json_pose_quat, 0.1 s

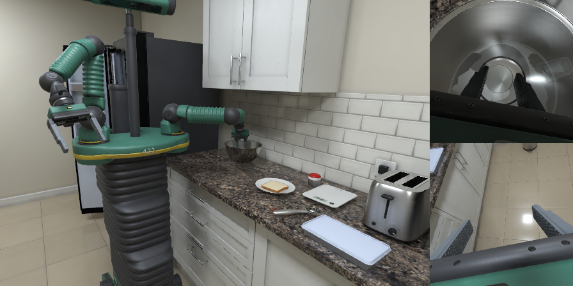R 382 -278 1230, 64 23 -73, 27 -96 -7, 110. L 25 736 1000, -18 34 -92, 89 46 0, 48. Base. Camera 1270 -400 1429, -79 57 -23, 58 81 2
{"right": {"position": [0.382, -0.278, 1.230], "rotation": [0.083, -0.924, -0.113, -0.356], "gripper": 0.110}, "left": {"position": [0.025, 0.736, 1.000], "rotation": [0.167, -0.512, -0.836, -0.102], "gripper": 0.048}, "base": [0.000, 0.000, 0.000]}

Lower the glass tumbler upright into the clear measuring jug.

{"left": {"position": [0.026, 0.736, 0.999], "rotation": [0.167, -0.513, -0.836, -0.099], "gripper": 0.038}}
